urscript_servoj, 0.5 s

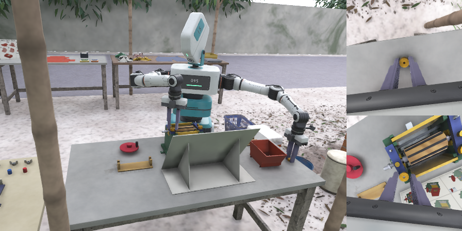R joints 98 22 -83 77 -85 101 -111, 523 -106 179, 0 0 -100, 23 97 0, 32. L joints 84 68 -94 61 92 -81 -76, 478 575 16, 0 0 -100, 93 36 0, 24. Torso joints 291. Base. Camera 1764 -42 748, -93 -5 -37, -7 100 5
servoj([1.7047, 0.3801, -1.4467, 1.3434, -1.4891, 1.7694, -1.9287]) # right
rq_move(191) # right
servoj([1.4700, 1.1791, -1.6333, 1.0631, 1.6139, -1.4165, -1.3202]) # left
rq_move(207) # left
set_torso([0.291])
set_base([0.000, 0.000, 0.0000])

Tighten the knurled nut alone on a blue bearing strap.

servoj([1.6741, 0.3846, -1.4271, 1.3532, -1.5147, 1.7690, -2.8400]) # right
rq_move(253) # left
set_base([0.000, 0.000, -0.0002])
